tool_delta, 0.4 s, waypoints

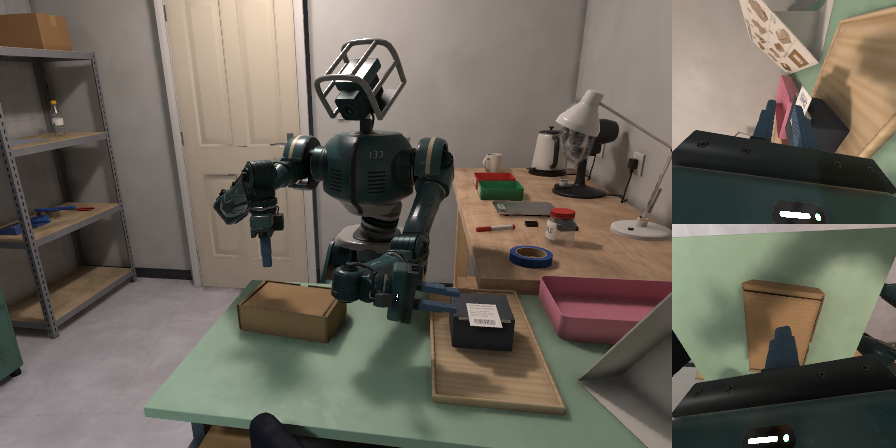R -177 409 985, 1 100 -9, -2 9 100, 0. L 214 422 792, 98 12 -16, -12 99 2, 24. Base. Camera 1393, -1 31 95, 100 3 0

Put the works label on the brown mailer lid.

R500500500500500500501 L501526518499501501500 B500500500
